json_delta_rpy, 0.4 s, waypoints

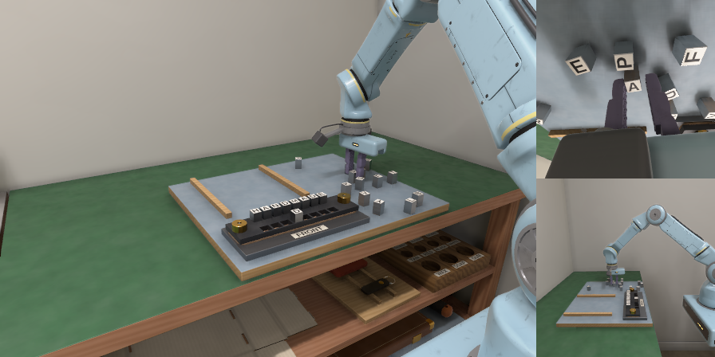R 598 -195 50, 0 0 -100, -99 -12 0, 21. Camera -37 391 363, 81 -46 -37, -50 -87 0

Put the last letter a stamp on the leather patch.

{"arm": {"position": {"x": 0.1, "y": 0.0, "z": -3.1}, "grip": 0.13}}
